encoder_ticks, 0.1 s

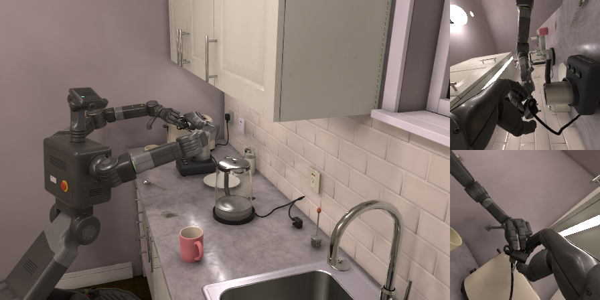R joints 116 34 -115 68 -148 -52 -122, 624 -42 222, 35 80 -49, -18 57 80, 18, tips 15 28 124, 23 61 126, 7 61 125, -10 43 56, -22 42 51. L joints 108 28 -93 65 -5 55 43, 611 -18 217, 52 -76 -40, 69 64 -32, 54, tips 15 -12 124, 23 -82 125, 6 -82 125, -10 -40 67, -21 -39 60. Torso joints 217. Base. Camera -751 -1546 800, 70 63 -33, 67 -74 0
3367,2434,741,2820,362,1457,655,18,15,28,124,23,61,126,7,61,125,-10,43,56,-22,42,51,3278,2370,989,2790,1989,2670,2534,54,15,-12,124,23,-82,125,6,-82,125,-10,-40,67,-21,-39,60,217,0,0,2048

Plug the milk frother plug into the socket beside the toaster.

3367,2435,741,2821,363,1457,655,2,22,64,108,20,41,118,5,44,116,-10,44,56,-22,42,51,3273,2357,990,2776,1988,2671,2531,47,15,-16,124,23,-77,125,6,-77,125,-10,-39,66,-21,-39,60,217,0,0,2048
